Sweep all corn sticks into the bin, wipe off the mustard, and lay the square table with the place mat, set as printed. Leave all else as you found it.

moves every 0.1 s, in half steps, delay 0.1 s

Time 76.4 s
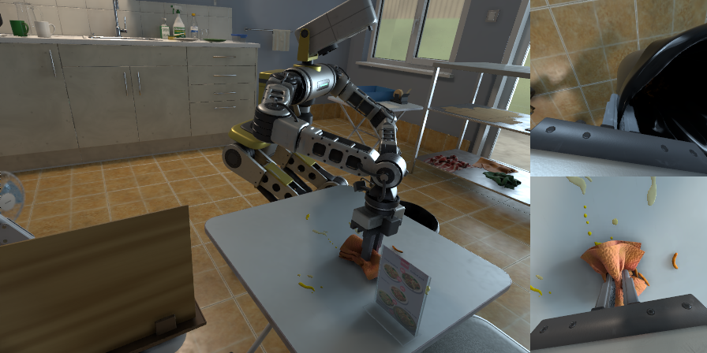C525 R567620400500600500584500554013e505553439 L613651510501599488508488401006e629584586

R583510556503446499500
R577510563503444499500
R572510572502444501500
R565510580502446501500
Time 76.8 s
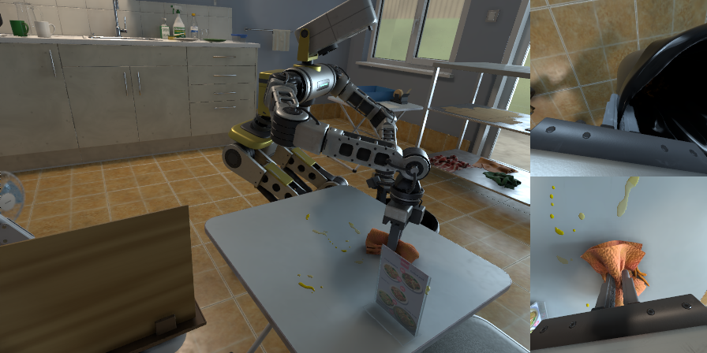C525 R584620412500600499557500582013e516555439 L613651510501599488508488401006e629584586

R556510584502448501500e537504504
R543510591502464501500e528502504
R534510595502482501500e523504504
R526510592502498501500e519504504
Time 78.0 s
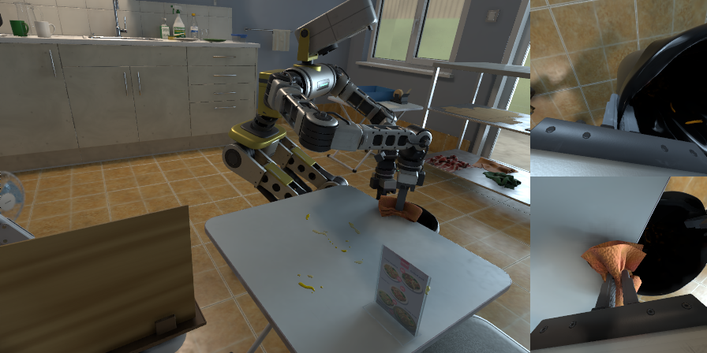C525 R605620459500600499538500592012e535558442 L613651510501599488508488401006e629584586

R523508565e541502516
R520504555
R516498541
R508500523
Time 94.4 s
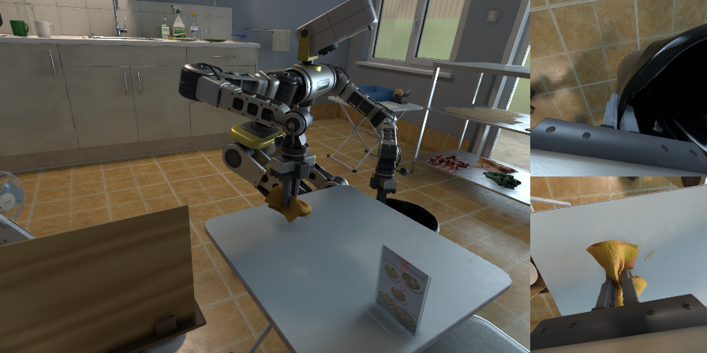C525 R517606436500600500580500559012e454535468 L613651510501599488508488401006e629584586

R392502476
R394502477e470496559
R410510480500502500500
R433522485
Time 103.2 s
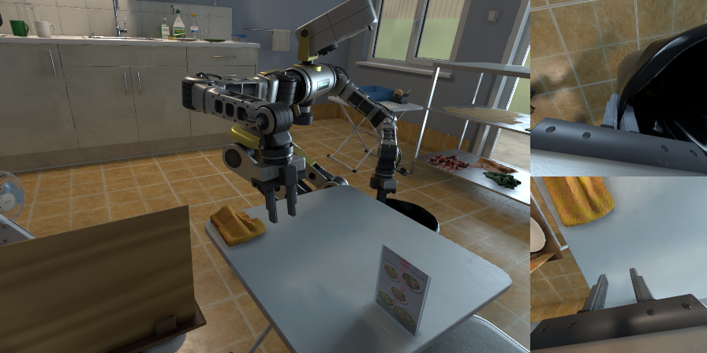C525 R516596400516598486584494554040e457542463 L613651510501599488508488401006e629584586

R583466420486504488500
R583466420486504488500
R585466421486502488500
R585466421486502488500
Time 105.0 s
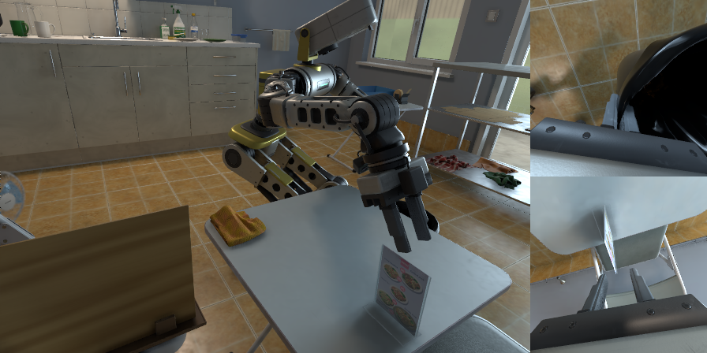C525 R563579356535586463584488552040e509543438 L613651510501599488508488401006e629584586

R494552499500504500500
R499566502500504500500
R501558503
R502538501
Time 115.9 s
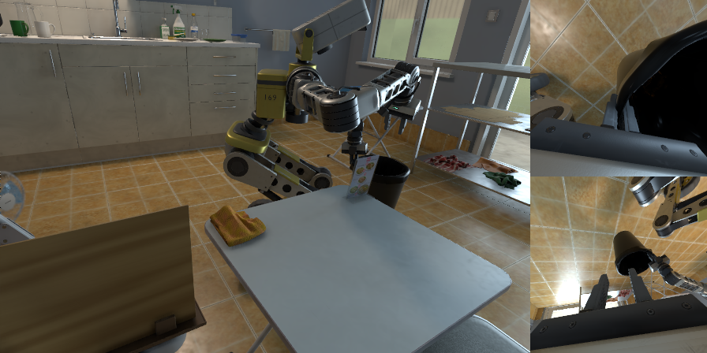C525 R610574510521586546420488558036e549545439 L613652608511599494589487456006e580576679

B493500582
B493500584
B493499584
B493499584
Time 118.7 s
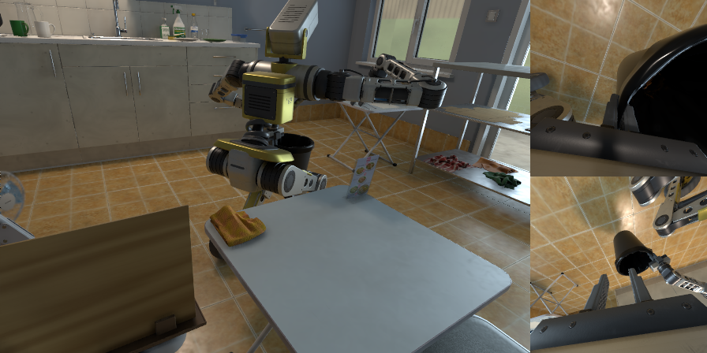C525 R603574611468586540411488455036e638545521 L517652658510599507579487559006e443576663

B496500490
B495500488
B495500487
B495500486
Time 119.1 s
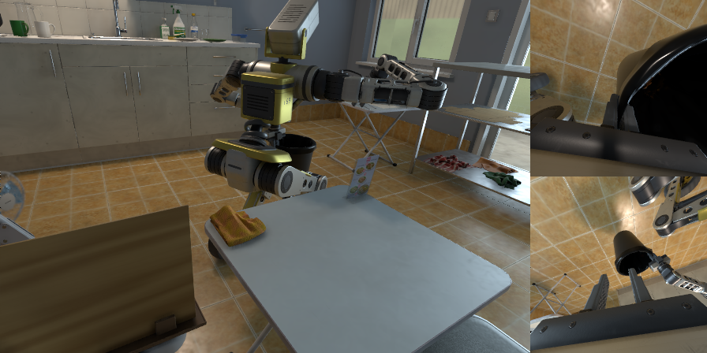C525 R604574606470586541410488458036e635545515 L519652657510599507581487557006e445576664

B494500485
B494500484
B494500484
B493500484
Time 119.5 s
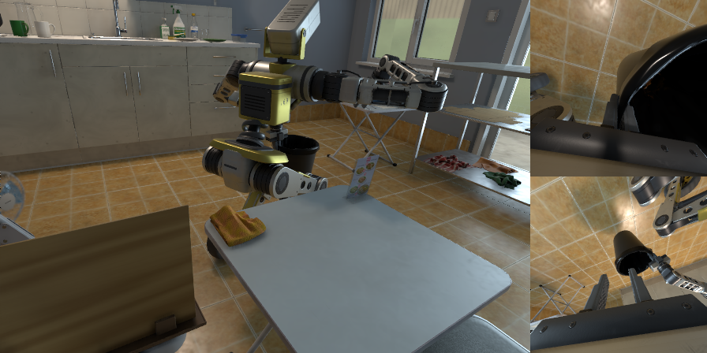C525 R605574600472586542408488463036e632545508 L522652654511599507584487553006e448576665

B493500483
B493500482
B493500482
B493500483
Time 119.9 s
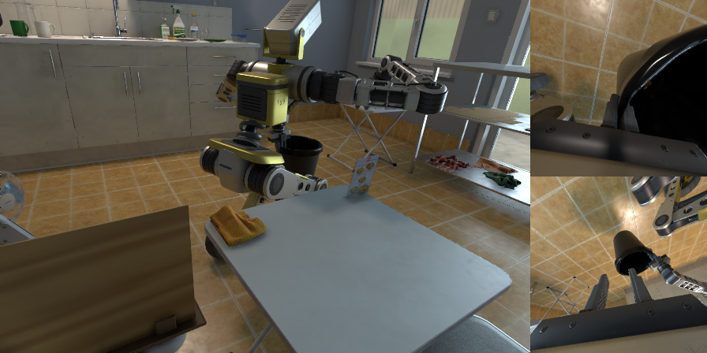C525 R605574593474586544406488467036e627545499 L525652651511599506586487549006e452576665

B494500483
B494500483
B494500484
B494500485
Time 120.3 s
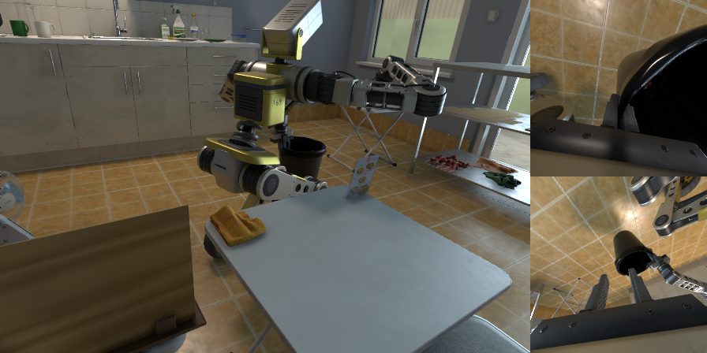C525 R605574586476586545405488472036e622545491 L528652648511599505589487545006e456576666

B494500486
B495500487
B495500488
B496500489
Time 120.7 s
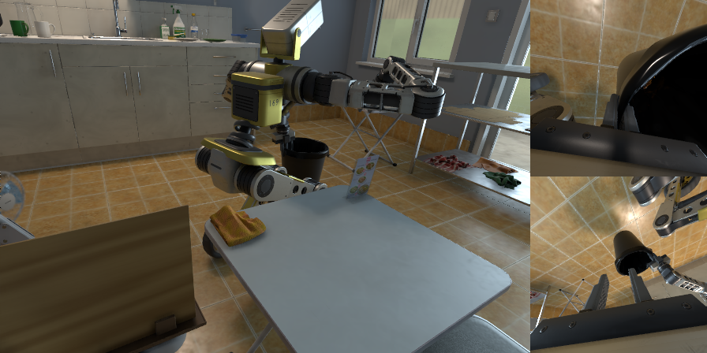C525 R604574579478586546404488476036e618545484 L531652645512599505591487540006e459576666

B496500490
B497500492
B498500494
B498500495
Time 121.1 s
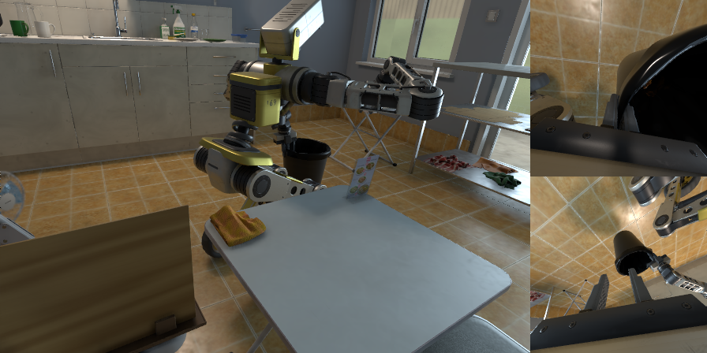C525 R604574575480586547403488479036e615545480 L532652643512599505592487537006e462576666

hold
B499500499
L502498501501500498500 B500500499
B499500497
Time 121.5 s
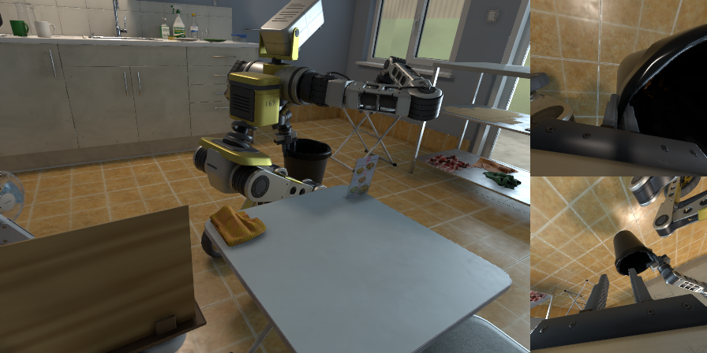C525 R604574574480586547403488480036e613545478 L533652642512599504592487537006e462576666

B498500494
B497500492
B496500490
B495501489
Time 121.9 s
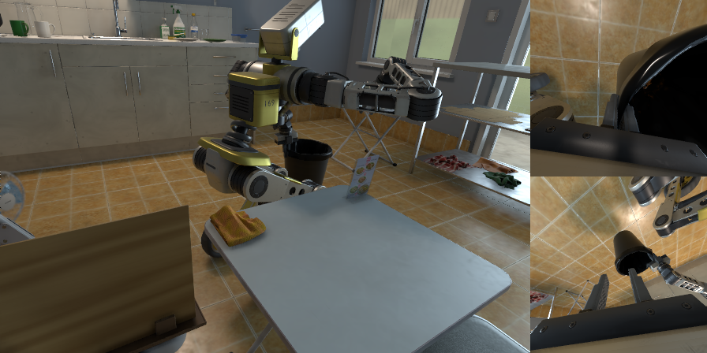C525 R603574572481586547402488482036e612545476 L534652642511599504593488535006e464576667

B495501487
L500498500 B495500485
B494500484
B493500484
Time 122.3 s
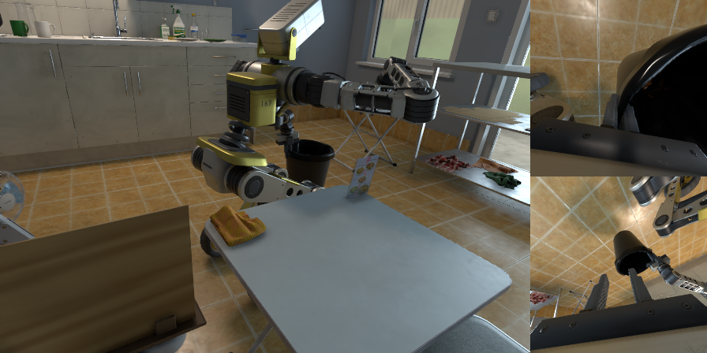C525 R603574567483586548402488486036e607545471 L535652639512599504594488532006e467576667

B493500483
B494500483
B494500483
B494500484
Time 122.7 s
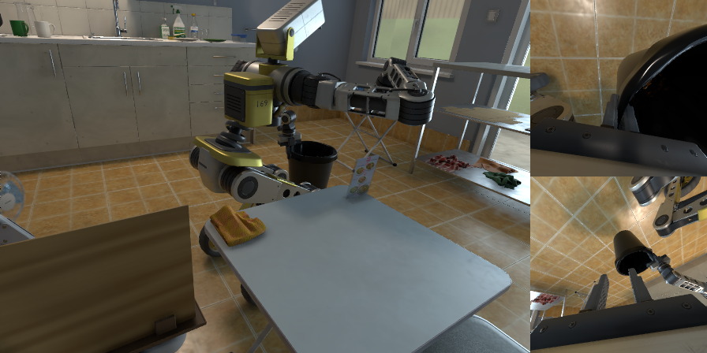C525 R601574560485586549401488490036e601545464 L537652636512599503595488527006e470576667

B494500485
B495500487
B495500488
B496500489
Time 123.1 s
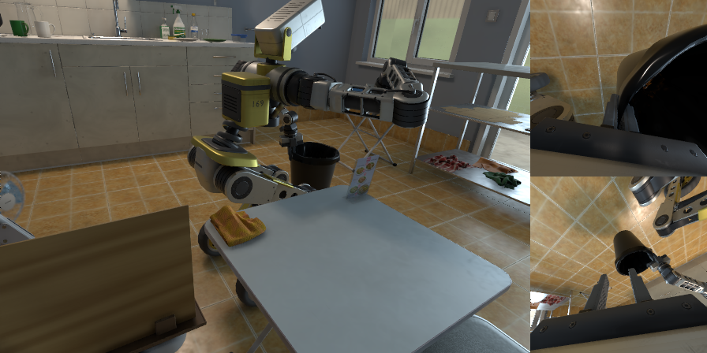C525 R599574554487586549401488495036e595545458 L539652632512599503597488522006e474576666

B497500491
B498500494
B498500497
hold
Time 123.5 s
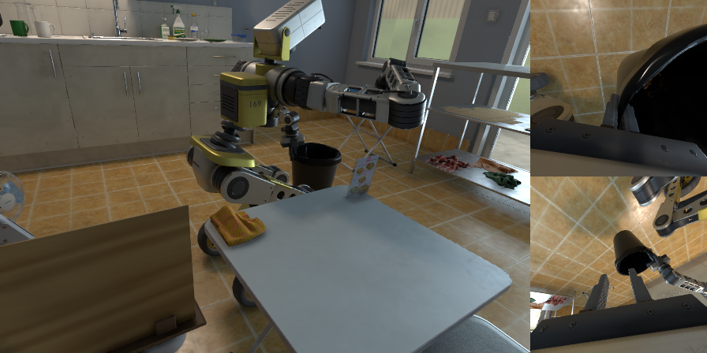C525 R598574550489586550401488498036e591545454 L541652630512599502597488520006e476576666

B499500498
B499500496
B498500494
B497500492
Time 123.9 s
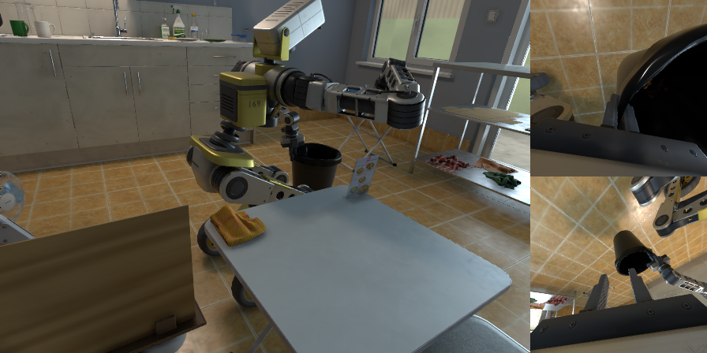C525 R598574549489586550401488499036e590545453 L541652629512599502597488519006e476576666

B496500490
B495500488
B495500486
B494500485
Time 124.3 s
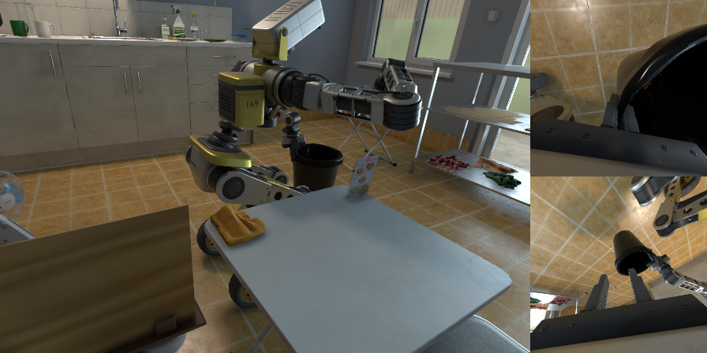C525 R597574545490586550401488501036e586545450 L542652627512599502598488516006e478576666

B494500484
B493500483
B493500483
B493500483
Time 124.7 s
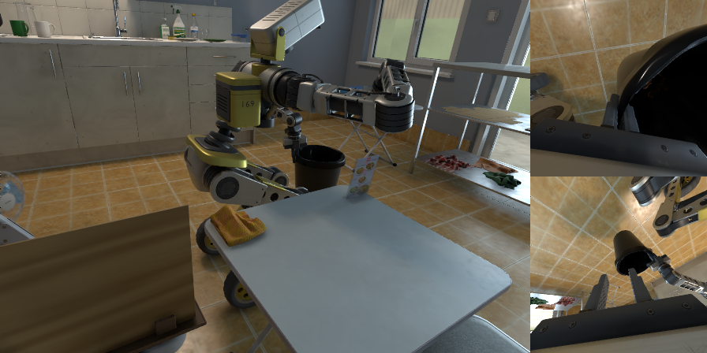C525 R594574539493586550401488506036e579545444 L544652623512599501599488511006e482576665

B494500484
B494500485
B495500486
B495501487
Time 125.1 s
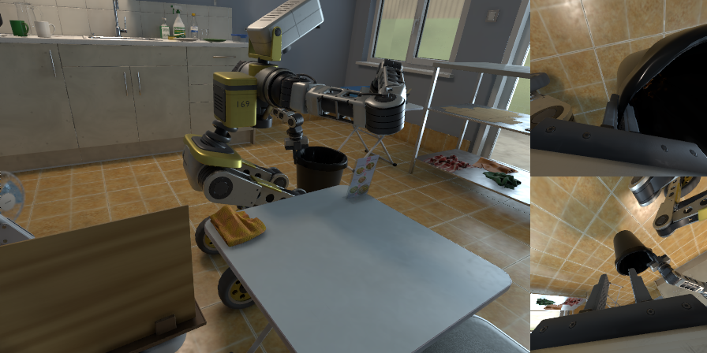C525 R592574533495586551401488511036e572545439 L545652620512599501599488506006e485576664

B496501488
B496500491
B497499493
B498500495
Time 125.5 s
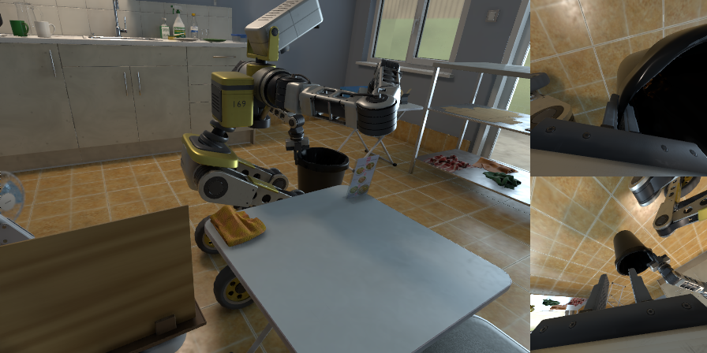C525 R589574528497586551402488515036e566545435 L546652617512599500599488503006e488576663

hold
B500500499
B499500498
B498500495
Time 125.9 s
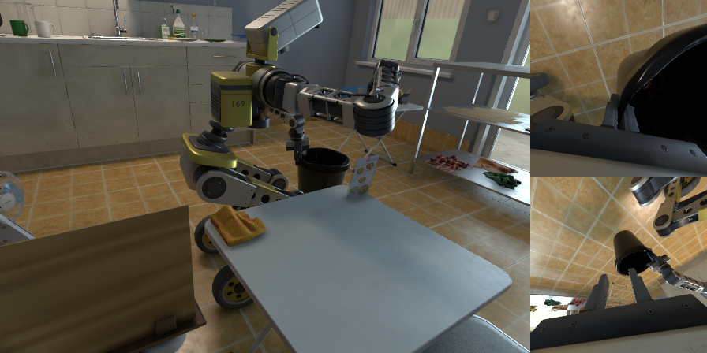C525 R589574527498586551402488515036e565545434 L546652616512599500599488502006e489576663

B497500492
B496500490
B496500489
B495500487
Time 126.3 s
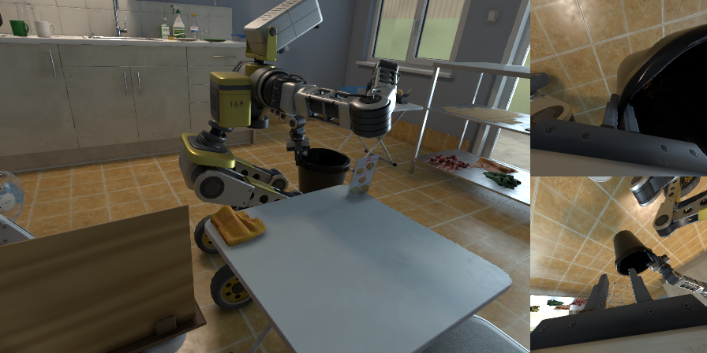C525 R587574524499586551402488518036e561545432 L547652614512599500599488500006e490576663

B494500485
B494500484
B494500484
B494500484
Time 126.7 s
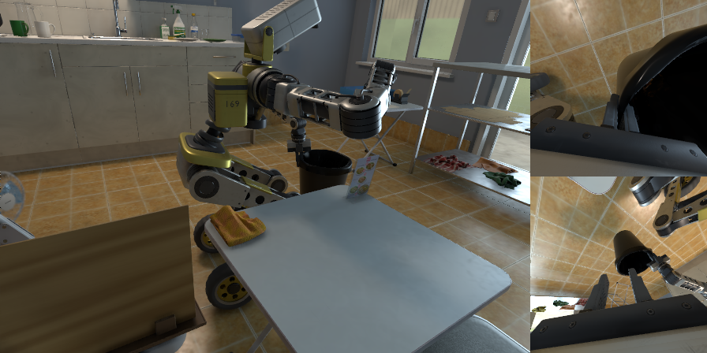C525 R584574519501586551403488522036e554545428 L548652611512599499599488496006e493576662

B493500483
B493500483
B494500484
B494500485
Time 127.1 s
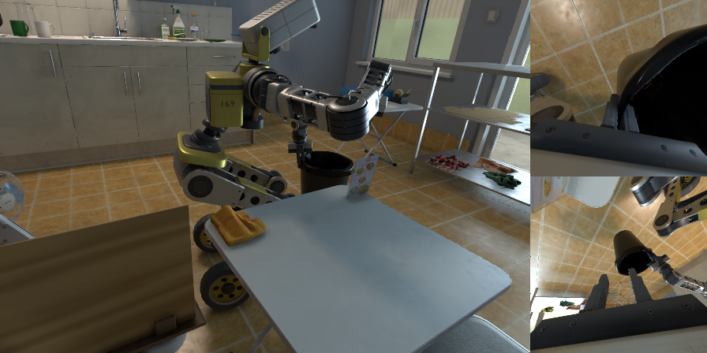C525 R581574513503586551404488527036e546545424 L548652607512599499599488491006e497576660

B495500486
B495500488
B496500490
B497500491
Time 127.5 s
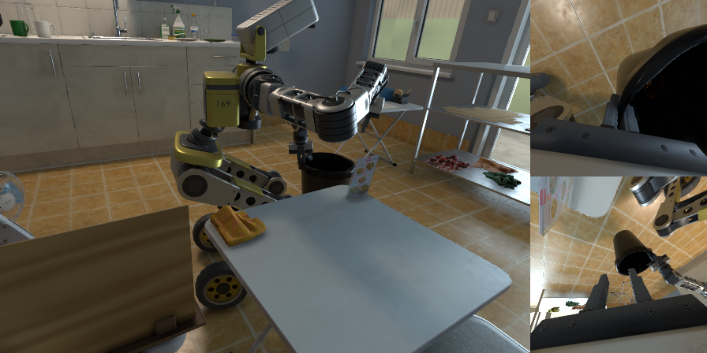C525 R577574509506586551406488531036e539545421 L549652603512599498598488486006e500576659

B498500493
B498500496
hold
B499500499
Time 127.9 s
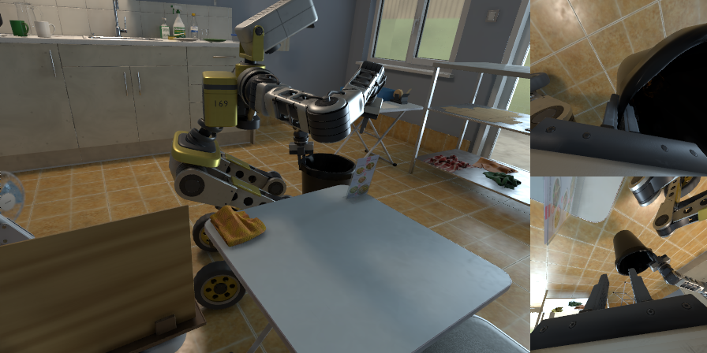C525 R575574506507586550406488533036e535545419 L549652601512599498598488484006e501576658

B499500497
B498500494
B497500492
B496500490
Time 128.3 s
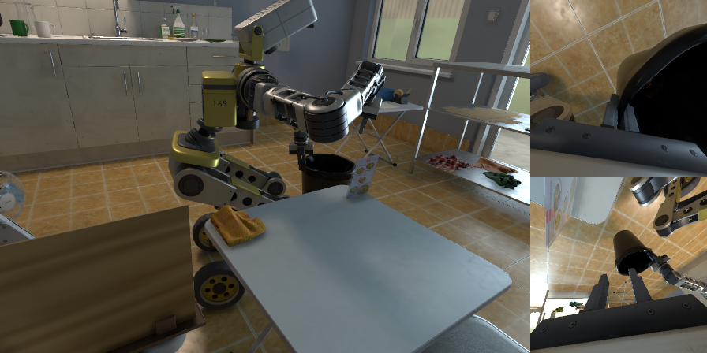C525 R575574505507586550407488534036e533545418 L549652601512599498598488484006e502576658

B495500488
B495500486
B494500485
B494501484
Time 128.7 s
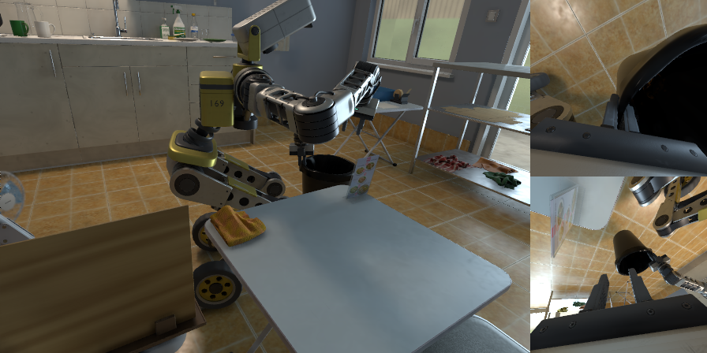C525 R572574502509586550408488536036e527545416 L549652598512599498597488481006e504576656

B493501483
B494500483
B494500483
R500500500 B494500484
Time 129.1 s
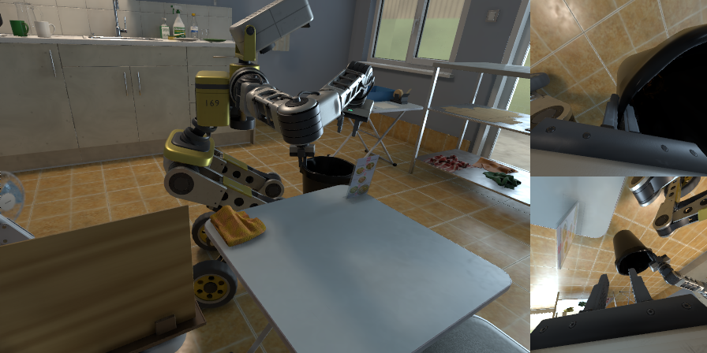C525 R567574496511586550410488541036e518545413 L550652594512599497596488475006e507577654

B494500484
B494500485
B495500487
B495500489
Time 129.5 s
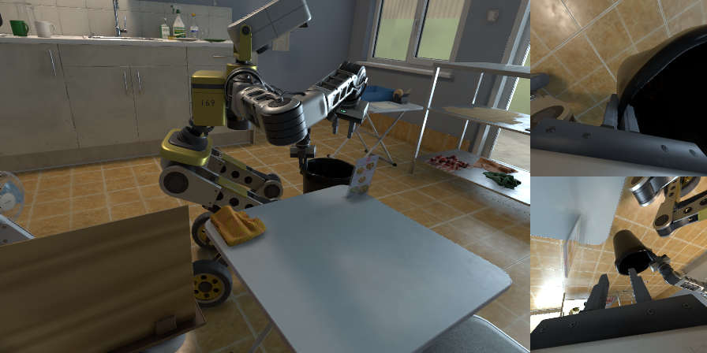C525 R562574492514586549412488546036e510545411 L550652590512599496595488471006e510577652

B496500491
B497500493
B499500495
hold
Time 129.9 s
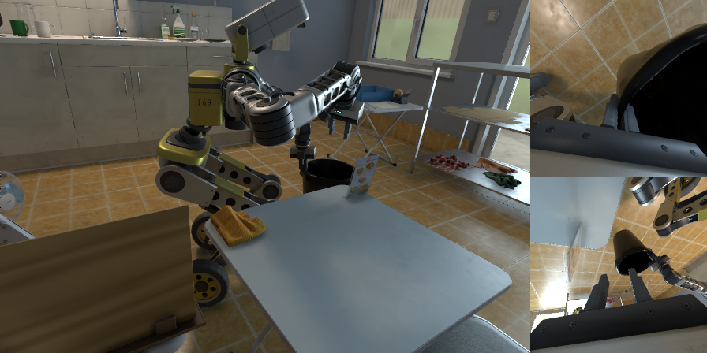C525 R559574489515586549413488548036e504545410 L550652587512599496594488468006e512577651

hold
B499500498
B497500495
B496500492
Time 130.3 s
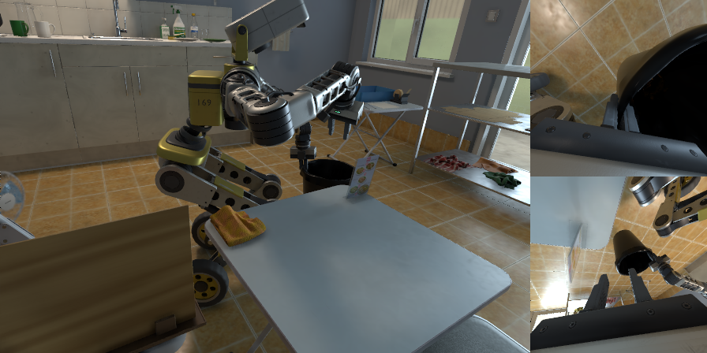C525 R559574488515586548413488549036e504545410 L550652587512599496594488467006e512576651

B496500490
B496500488
B495500487
B494500486
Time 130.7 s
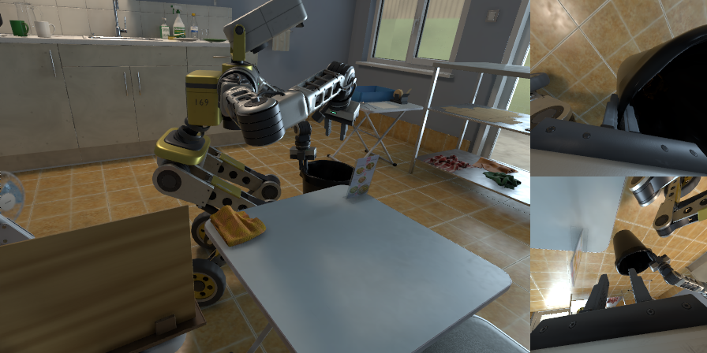C525 R556574486517586548415488551036e498545409 L549652584511599496593488465006e514577649

B494500484
B494500483
B494500483
B493500483
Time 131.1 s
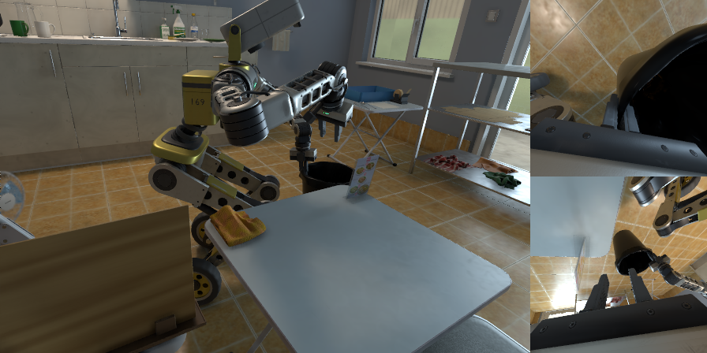C525 R550574482519586547417488555036e490545407 L549652580511599495591488460006e517577647

B493500483
B494500484
B495500485
B495500487
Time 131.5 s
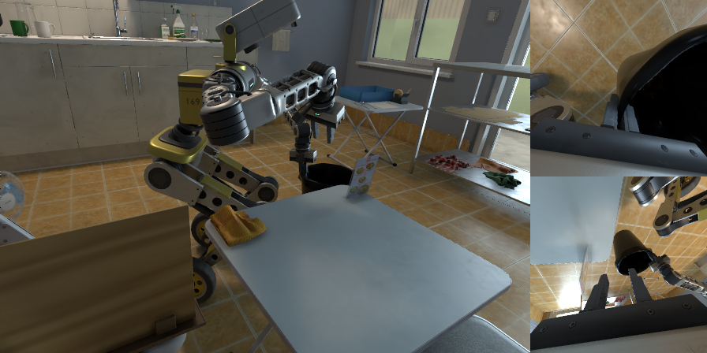C525 R545574478521586546420488559036e480545406 L548652577511599495589488456006e519576644

B495500488
B496500490
B497500492
B498500494
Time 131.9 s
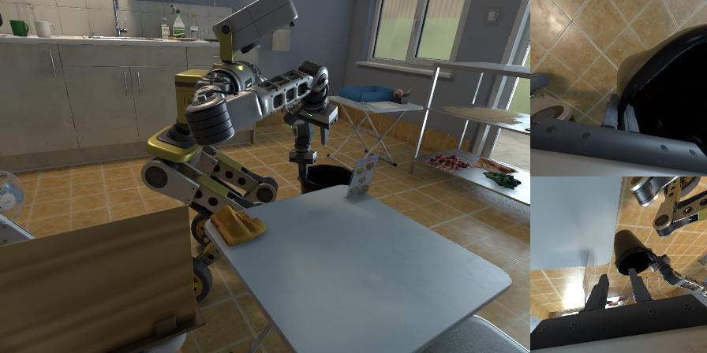C525 R541574475523586545422488562036e473545406 L548652573511599494587488453006e521577642

B498500496
hold
B499500499
B499500497
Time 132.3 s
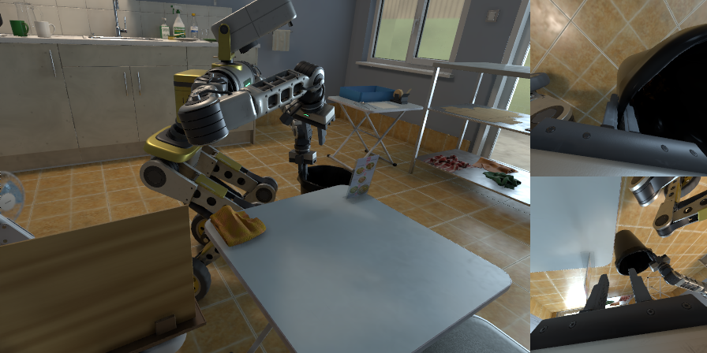C525 R539574474524586545423488563036e471545406 L547652572511599494587488451006e522577642

B498500494
B497500491
B496500489
B495500488
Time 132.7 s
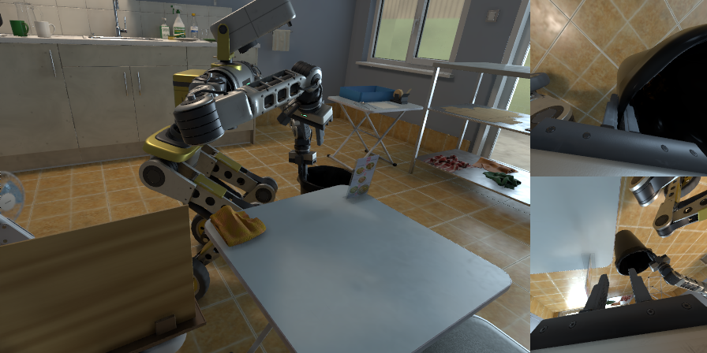C525 R537574472524586545424488564036e468545406 L547652571511599494586488450006e523576641

B494501487
B494501485
B494500484
B494500483
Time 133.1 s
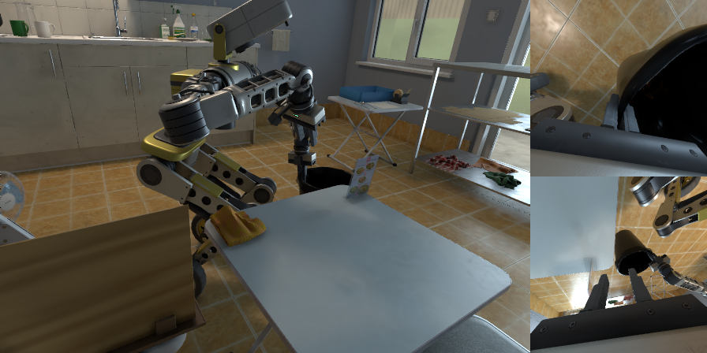C525 R532574470526586544427488567036e460545406 L546652568510599493584488447006e525576639

B493500483
B493500483
B494500483
B494500484
